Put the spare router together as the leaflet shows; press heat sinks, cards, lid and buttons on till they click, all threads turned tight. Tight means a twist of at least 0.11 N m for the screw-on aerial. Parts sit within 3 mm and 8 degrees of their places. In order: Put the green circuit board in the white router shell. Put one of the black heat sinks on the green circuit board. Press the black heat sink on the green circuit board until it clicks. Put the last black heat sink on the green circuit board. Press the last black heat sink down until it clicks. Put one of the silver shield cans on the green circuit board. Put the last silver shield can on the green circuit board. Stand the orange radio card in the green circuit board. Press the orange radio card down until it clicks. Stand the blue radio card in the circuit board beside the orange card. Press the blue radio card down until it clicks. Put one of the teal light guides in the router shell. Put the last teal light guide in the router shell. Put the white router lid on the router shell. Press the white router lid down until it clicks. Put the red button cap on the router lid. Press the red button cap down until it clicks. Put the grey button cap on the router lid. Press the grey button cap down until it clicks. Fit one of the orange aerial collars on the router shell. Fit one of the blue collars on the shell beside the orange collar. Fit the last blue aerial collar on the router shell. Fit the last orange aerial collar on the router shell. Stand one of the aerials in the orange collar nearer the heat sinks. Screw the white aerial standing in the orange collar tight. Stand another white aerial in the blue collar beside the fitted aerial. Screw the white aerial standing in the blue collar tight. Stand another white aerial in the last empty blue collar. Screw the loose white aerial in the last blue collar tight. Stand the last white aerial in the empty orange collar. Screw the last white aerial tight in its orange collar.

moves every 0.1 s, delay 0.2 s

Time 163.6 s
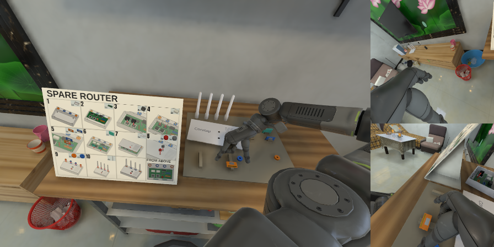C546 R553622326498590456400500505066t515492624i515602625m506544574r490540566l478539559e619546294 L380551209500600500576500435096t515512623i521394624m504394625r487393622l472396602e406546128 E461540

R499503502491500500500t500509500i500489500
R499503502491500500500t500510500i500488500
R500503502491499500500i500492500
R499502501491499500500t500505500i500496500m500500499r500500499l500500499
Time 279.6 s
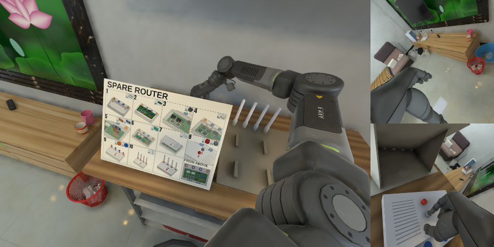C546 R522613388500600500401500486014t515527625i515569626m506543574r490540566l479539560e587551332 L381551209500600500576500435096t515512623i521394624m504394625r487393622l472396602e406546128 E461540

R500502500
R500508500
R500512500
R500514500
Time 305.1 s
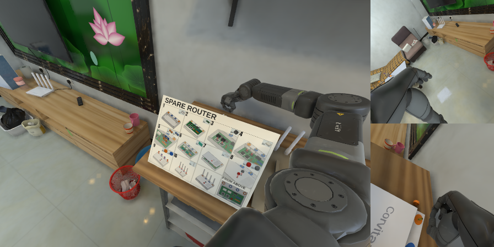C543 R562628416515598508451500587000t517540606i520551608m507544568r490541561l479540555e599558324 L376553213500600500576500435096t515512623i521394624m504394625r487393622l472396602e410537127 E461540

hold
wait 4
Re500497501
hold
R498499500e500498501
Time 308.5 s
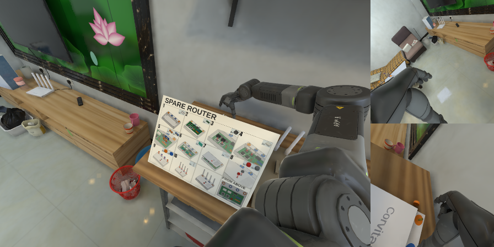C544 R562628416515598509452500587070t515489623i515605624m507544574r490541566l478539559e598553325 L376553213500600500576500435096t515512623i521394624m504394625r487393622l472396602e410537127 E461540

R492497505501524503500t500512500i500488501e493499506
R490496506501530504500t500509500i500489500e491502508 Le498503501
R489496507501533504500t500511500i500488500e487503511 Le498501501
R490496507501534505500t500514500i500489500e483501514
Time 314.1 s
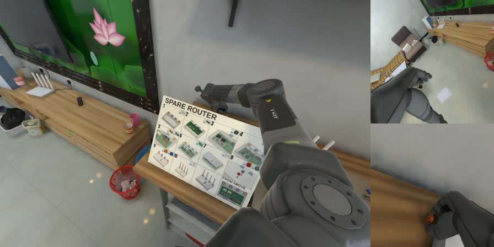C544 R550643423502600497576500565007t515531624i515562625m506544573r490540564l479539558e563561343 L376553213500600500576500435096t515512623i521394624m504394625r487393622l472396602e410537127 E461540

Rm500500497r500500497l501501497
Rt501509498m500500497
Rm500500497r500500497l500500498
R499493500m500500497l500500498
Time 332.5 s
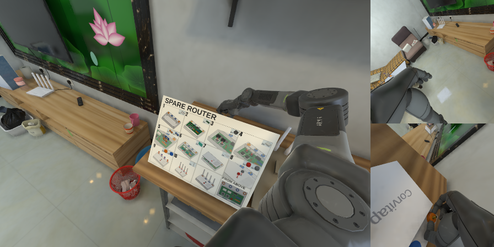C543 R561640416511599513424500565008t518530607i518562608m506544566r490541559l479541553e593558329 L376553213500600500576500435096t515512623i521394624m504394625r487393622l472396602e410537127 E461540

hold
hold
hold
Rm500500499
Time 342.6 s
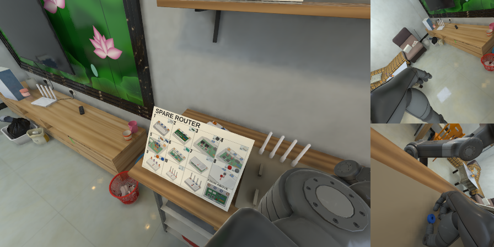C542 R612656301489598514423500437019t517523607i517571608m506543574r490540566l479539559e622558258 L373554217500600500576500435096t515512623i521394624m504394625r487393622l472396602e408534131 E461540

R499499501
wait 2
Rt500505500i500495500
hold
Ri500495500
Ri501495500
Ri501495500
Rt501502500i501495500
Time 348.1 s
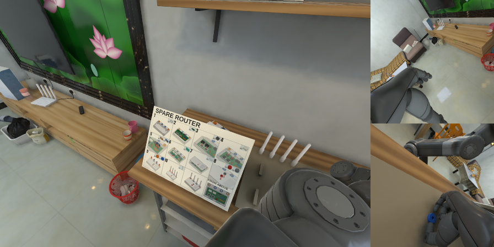C542 R611659301489598513423500437013t517527607i517567608m506543574r490540566l479539559e622559259 L373554217500600500576500435096t515512623i521394624m504394625r487393622l472396602e409534131 E461540

Rt500502499i500495500
Rt500503500i500496501
Ri500496501
Rt500499500i500499500
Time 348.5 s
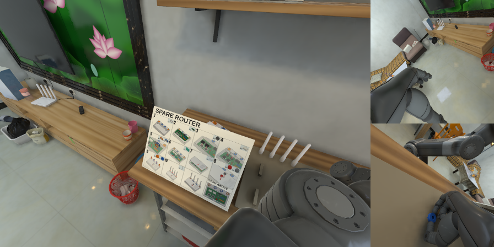C542 R611659301489598513423500437008t517529607i518562608m507543574r490540566l479539559e622559259 L373554217500600500576500435096t515512623i521394624m504394625r487393622l472396602e408534131 E461540

Rt501502498i501498498m500500499r500500498l500500499
Rt501505497i501496497m500500497r500500497l500500497
Rr500500497l501500497
Rt500505498i500494498m500500497r500500497
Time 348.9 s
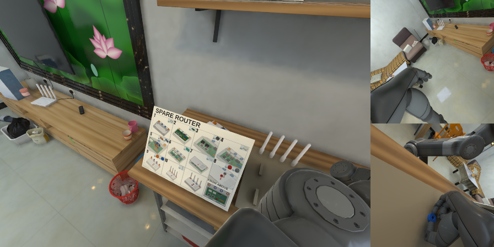C542 R611659301489598514423500437008t518530606i518562607m507543573r490540565l479539558e622559259 L373554217500600500576500435096t515512623i521394624m504394625r487393622l472396602e408534131 E461540

Ri501493498m500500497r500500497l501501498
Rm500500497r500500497l500500498
Rm500500497r500500497l500500498
Rm500500497r500500497l500500498
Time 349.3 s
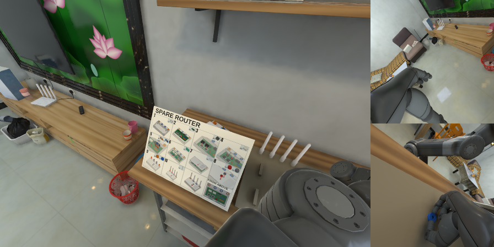C542 R611659301489598513423500437007t518531606i518562607m507544568r490540561l479540555e622559259 L373554217500600500576500435096t515512623i521394624m504394625r487393622l472396602e408534131 E461540

hold
R499495501m500500497r500501498l500501498
R499488501
R497473504500501500500
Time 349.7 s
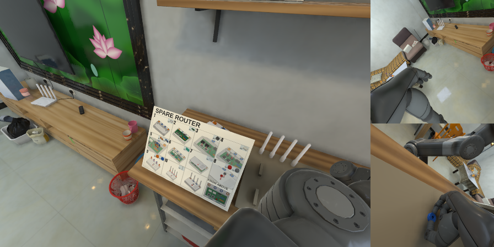C542 R611658301489598514423500437007t518531606i518562608m507544565r490540558l479540553e622559259 L373554217500600500576500435096t515512623i521394624m504394625r487393622l472396602e408534131 E461540

R494462511500504500500m500501498r500501499l500501499
R486467529500510500500
R477481547500516500500
R471493559500520500500m500501500r499501499
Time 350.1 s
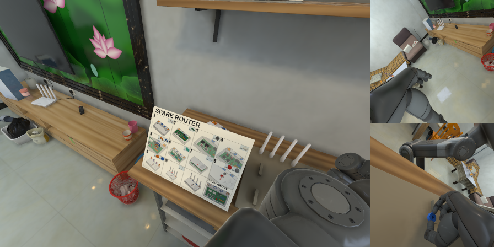C542 R609647306490598514419500441007t518531606i518562608m507544563r490541557l478541551e622552258 L373554217500600500576500435096t515512623i521394624m504394625r487393622l472396602e408534131 E461540

R470497562500522500500
R471499561500522500500
R471499560500522500500
R470499561501522500500e497505536
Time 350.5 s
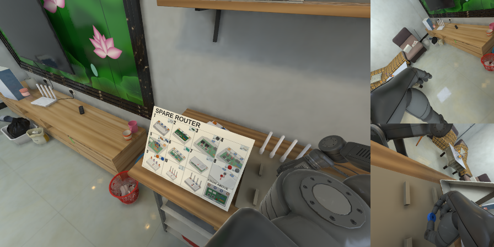C542 R598645328494599516406500466008t518531606i518562608m507545563r490542556l478542551e623556269 L373553217500600500576500435096t515512623i521394624m504394625r487393622l472396602e408534130 E461540

R470499561501522500500
R470499561501522500500
R471499561501522500500
R471499561501522500500
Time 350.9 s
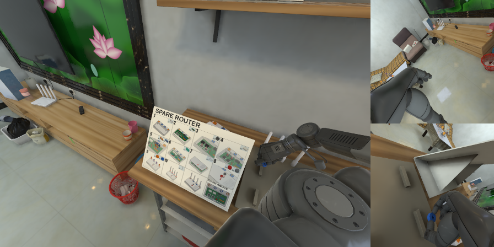C542 R585645355500599517400500499008t518531606i518562608m507545563r490542556l478542551e621558284 L373554217500600500576500435096t515512623i521394624m504394625r487393622l472396602e409534130 E461540

R471499560501522500500
R471499561501522500500
R471499561500522500500
R471500561500522499500
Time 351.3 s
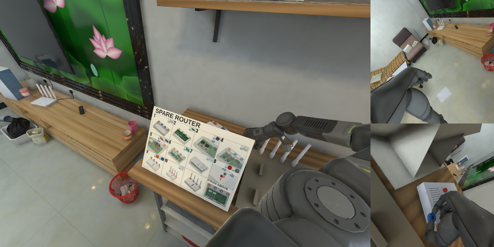C542 R574645378504599516404500528008t518531606i518562608m507545563r490542556l478542551e615558301 L373554217500600500576500435096t515512623i521394624m504394625r487393622l472396602e409534130 E461540

R470500561501522499500
R470500561501522499500
R472500559501521500500
R478504546501516500500
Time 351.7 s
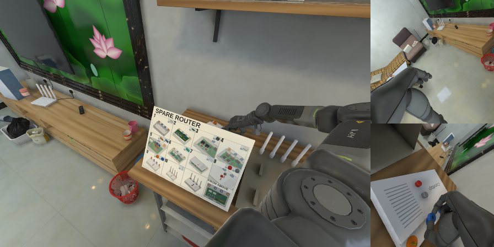C542 R564645399509599514414500551008t518531606i518562608m507545563r490542556l478542551e603558319 L373554217500600500576500435096t515512623i521394624m504394625r487393622l472396602e409534130 E461540

R487508529501511499500
R495507514
hold
R500500501
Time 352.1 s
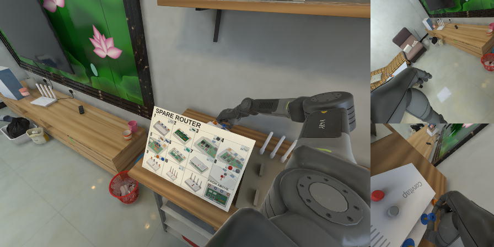C542 R558647412511599513424500565008t518531606i518562608m507545563r490542556l478542551e593559329 L373554217500600500576500435096t515512623i521394624m504394625r487393622l472396602e409534129 E461540

hold
hold
R499501500
R500503500
R500505500
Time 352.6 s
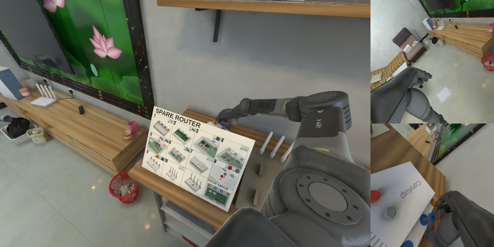C542 R558647412511598513424500565008t518531606i518562608m507545563r490542556l478542551e593559329 L373554217500600500576500435096t515512623i521394624m504394625r487393622l472396602e409534130 E461540

R500505501
R500505501
R500505501
R499506500
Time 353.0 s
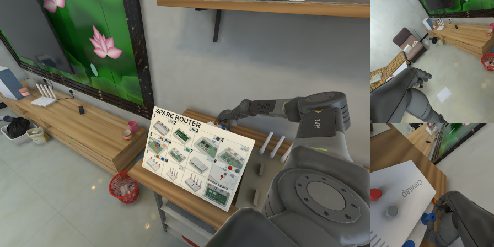C542 R558649412511598513424500565008t518531606i518562608m507545563r490542556l478542551e592560330 L373554217500600500576500435096t515512623i521394624m504394625r487393622l472396602e409534130 E461540

R499506500
R499505500
R499505500
R499505500
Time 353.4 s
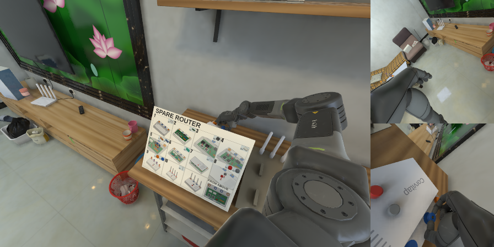C542 R558652412511598513424500565008t518531606i518562608m507545563r490542556l478542551e591561330 L373554217500600500576500435096t515512623i521394624m504394625r487393622l472396602e409534130 E461540

R499505501
R499504501
R499499500
R499499500
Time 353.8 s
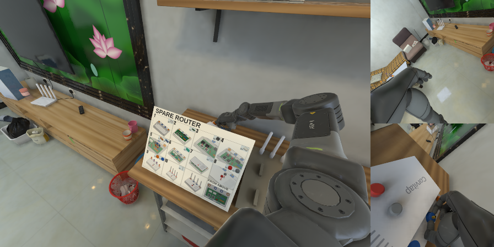C542 R558653412511598513424500565008t518531606i518562607m507545563r490542556l478542551e590562331 L373554217500600500576500435096t515512623i521394624m504394625r487393622l472396602e409534130 E461540

hold
hold
hold
hold
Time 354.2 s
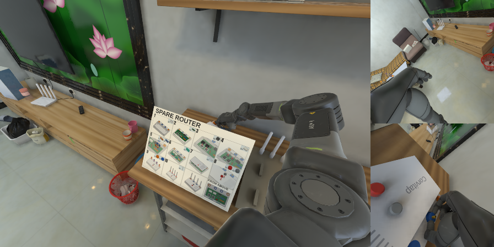C542 R558653412511598513424500565008t518531606i518562608m507545563r490542556l478542551e590562331 L373554217500600500576500435096t515512623i521394624m504394625r487393622l472396602e409534130 E461540

Rt499504498r500501499
Rt500502499i501497498
Rt501500500i500500501r500499500
Rt500499500i500501500r500499500
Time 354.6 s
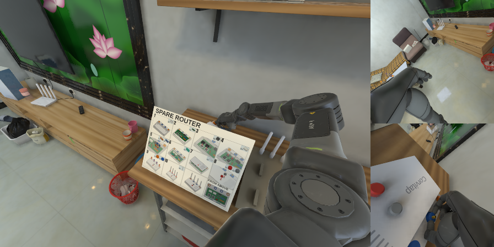C542 R558653412511598513424500565008t518531607i518562608m507545563r490543556l478542551e590562331 L373554217500600500576500435096t515512623i521394624m504394625r487393622l472396602e409534130 E461540

Rt500498500i500502500
Rt500497500i500502500
Rt499496501i499503500
Rt499496500i499506500m500499505r500499504l500499501
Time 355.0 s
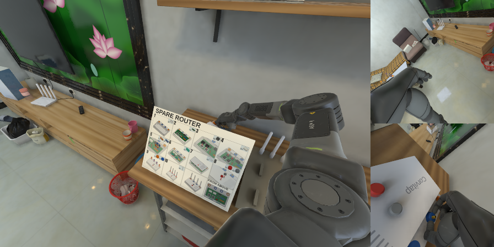C542 R558653412511598513424500565011t518529607i518564608m507545563r490542556l478542551e590562331 L373554217500600500576500435096t515512623i521394624m504394625r487393622l472396602e409534130 E461540

Rm500499506r500499503l501498505
Rt500499499i499505500m500500506r500499507l500499504
Rm500500506l500499503
Rm500499505r500499503l500500502
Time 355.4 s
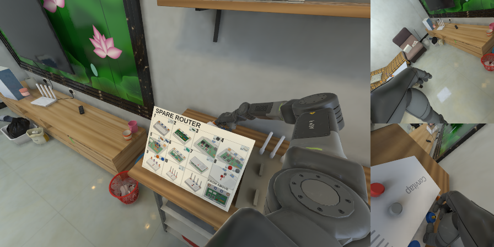C542 R558653412511598513424500565017t517525607i517570608m507544568r490541560l478540555e590562331 L373554217500600500576500435096t515512623i521394624m504394625r487393622l472396602e409534130 E461540

Rm500499504r500500502
Ri500499500r500500502l501500502
Rr500500502
Ri500498500l500500502
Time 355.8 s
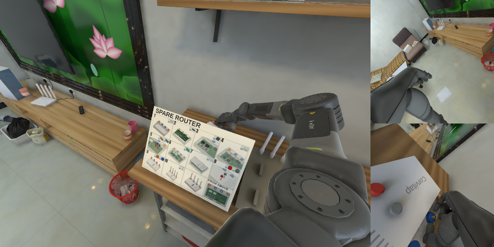C542 R558653412511598513424500565017t517525606i517570608m507543574r490540565l479539558e590562331 L373554217500600500576500435096t515512623i521394624m504394625r487393622l472396602e409534130 E461540

Rr500500501l500500502
hold
Ri500499500e503506497
hold
Re504508496
hold
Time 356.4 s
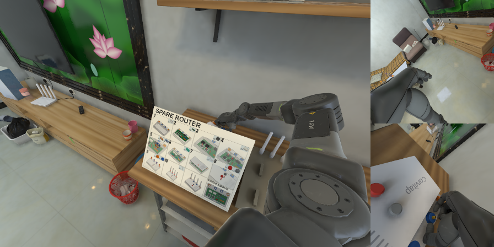C542 R558653412511598513424500565016t517525606i517569608m507543574r490540566l478539559e591563330 L373553217500600500576500435096t515512623i521394624m504394625r487393622l472396602e409534130 E461540

Re504509495
hold
Re503508496
Re503508496
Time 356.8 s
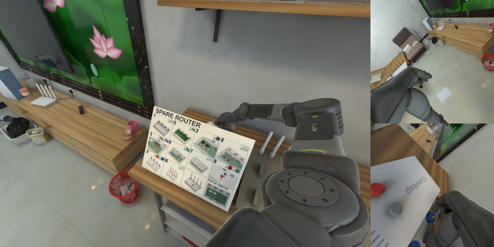C542 R558653412511598513424500565016t517525606i517568608m507543574r490540566l478539560e592566329 L373554217500600500576500435096t515512623i521394624m504394625r487393622l472396602e409534130 E461540

hold
Re502509497
R499499501e502510496
Re502511495
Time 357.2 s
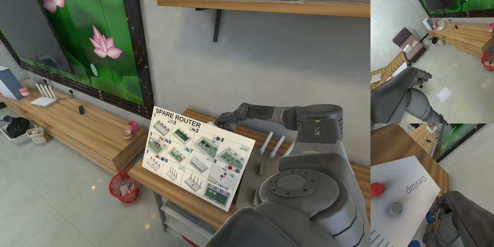C542 R558653412511598513424500565016t517525606i517568607m507543574r490540566l478539560e593569327 L373553217500600500576500435096t515512623i521394624m504394625r487393622l472396602e409534130 E461540

Re502510495
Re502511495
Re502512494
Re501514494
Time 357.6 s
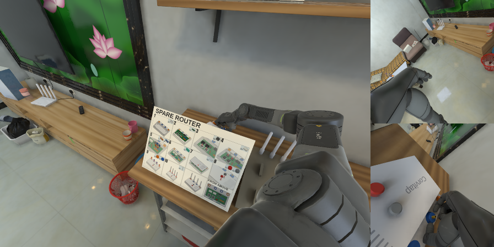C542 R558653412511599513424500565016t517525606i517568608m507543574r490540566l478539560e594573325 L373554217500600500576500435096t515512623i521394624m504394625r487393622l472396602e409534130 E461540

Re501514493
R499499501e500516493
Re499519493
Re498521491
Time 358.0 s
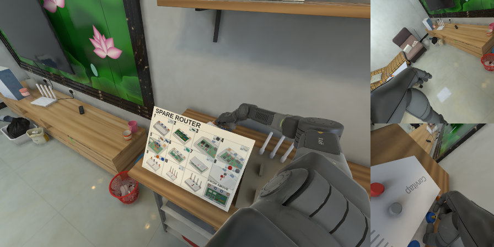C542 R558653412511599513424500565016t517525606i517568608m507543574r490540566l478539560e594579323 L373554217500600500576500435096t515512623i521394624m504394625r487393622l472396602e409534130 E461540

Re496523492
Re494524492
Re492525492
Re489526492
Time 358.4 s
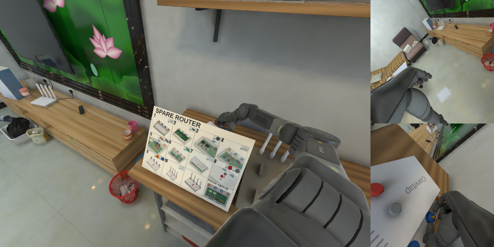C542 R558653412511599513424500565016t517525606i517568608m507543574r490540566l478539560e593587320 L373553217500600500576500435096t515512623i521394624m504394625r487393622l472396602e409534130 E461540

Re486527493
Re487522494
hold
hold
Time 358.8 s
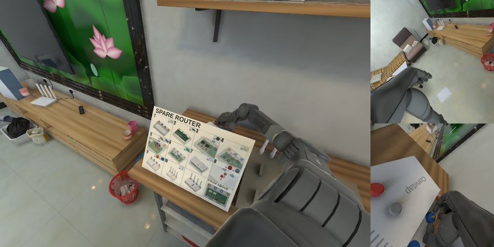C542 R558653412511599513424500565016t517525606i517568608m507543574r490540566l478539560e588598318 L373554217500600500576500435096t515512623i521394624m504394625r487393622l472396602e409534130 E461540

hold
hold
R500498500
R500493500
R499486500
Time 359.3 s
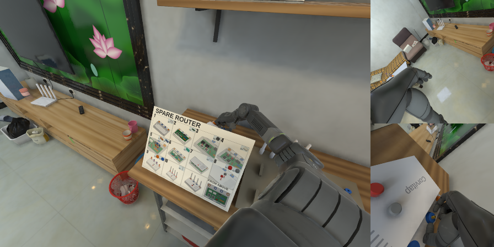C542 R558653412511599513424500565016t517525606i517568608m507543574r490540566l478539560e588598317 L373554217500600500576500435096t515512623i521394624m504394625r487393622l472396602e409534130 E461540

R500470498
R503459492500501500500
R510464477500504500500e521500477
R519481460500507500500e518521459
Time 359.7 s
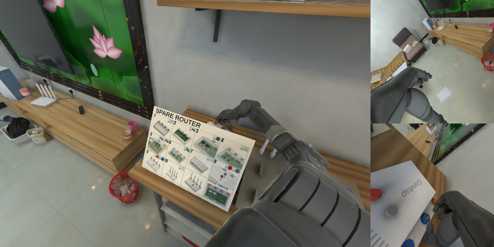C542 R559643411511598513424500565016t517525606i517568608m507543574r490540566l478539560e593594316 L373554217500600500576500435096t515512623i521394624m504394625r487393622l472396602e409534130 E461540

R527495447500510500500e517530445
R532500441500511499500e518525438
R534504438499512499500
R535505440499512500500
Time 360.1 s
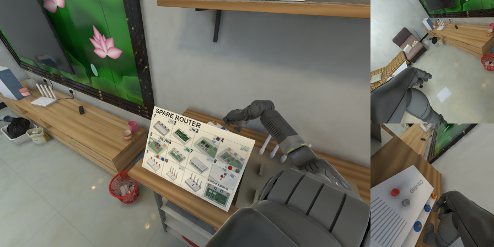C542 R568638393512598513432499574016t517525606i517568608m507543574r490540566l478539560e600603297 L373554217500600500576500435096t515512623i521394624m504394625r487393622l472396602e409534130 E461540

R537505441499512500500
R539505442499512500500
R540505442499512499500
R540505443499512500500
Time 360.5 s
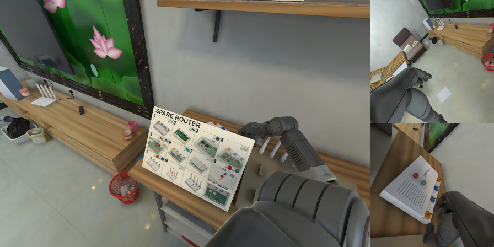C542 R582640370514598511445499583016t517525606i517568608m507543574r490540566l478539560e603608272 L373554217500600500576500435096t515512623i521394624m504394625r487393622l472396602e409534130 E461540

R541505444499512500500
R543505445499512500500
R549505454499512499500
R557505466499513500500
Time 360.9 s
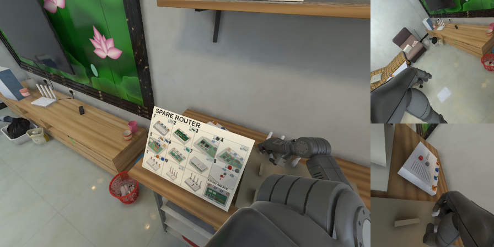C542 R599642348516598508459499591016t517525606i517568608m507543574r490540566l478539560e601608248 L373554217500600500576500435096t515512623i521394624m504394625r487393622l472396602e409534131 E461540

R565505477499513500500
R567505482499513500500
R568504484500513499500
R568504484500513499500
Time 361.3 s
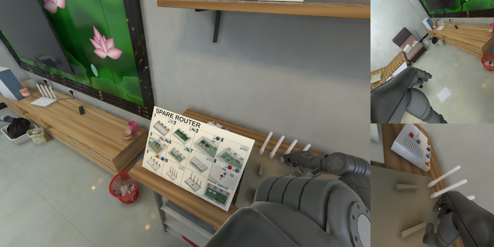C542 R623644337516599504475500597016t517525606i517568608m507543574r490540566l478539560e601604240 L373554217500600500576500435096t515512623i521394624m504394625r487393622l472396602e408534131 E461540

R568504483500513500500e508494507
R568504483500513500500e509494511
R567503484500513499500
R567503484500513499500
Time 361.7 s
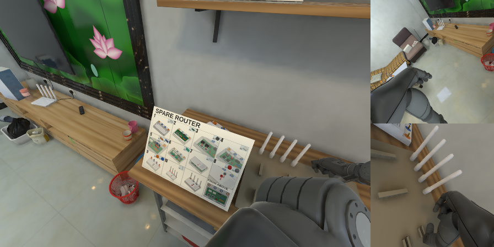C542 R650645330516599502493500600016t517525606i517568608m507543574r490540566l478539560e604602242 L373554217500600500576500435096t515512623i521394624m504394625r487393622l472396602e408534131 E461540

R556503487499511499500
R542502490499509499500
R524501495500505499500
hold
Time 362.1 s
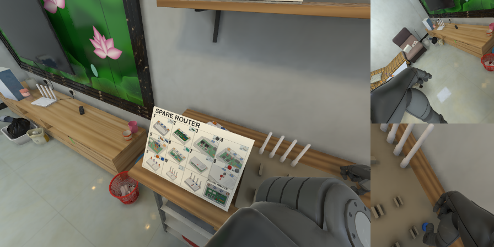C542 R672647324517599499508500600016t517525606i517568608m507543574r490540566l478539560e608598249 L373554217500600500576500435096t515512623i521394624m504394625r487393622l472396602e408534131 E461540

R501499500
hold
hold
R499511500t500498500i500503500
R499522500499500500500
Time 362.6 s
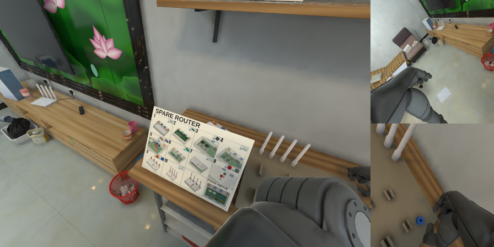C542 R675647324517599499510500600016t517525606i517568608m507543574r490540566l478539560e609597250 L373554217500600500576500435096t515512623i521394624m504394625r487393622l472396602e408534131 E461540

R499527500
R499523501
R499517501
R499511501
